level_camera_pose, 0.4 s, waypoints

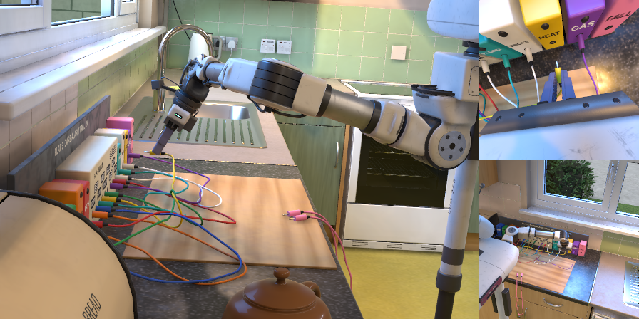R -176 369 1692, -47 88 0, -1 -1 100, 11. Base. Camera 456, 1 22 98, 100 -7 0
R456592673453588500499499600011 B500500500

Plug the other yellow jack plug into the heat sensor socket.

R450595673452588500498499600000
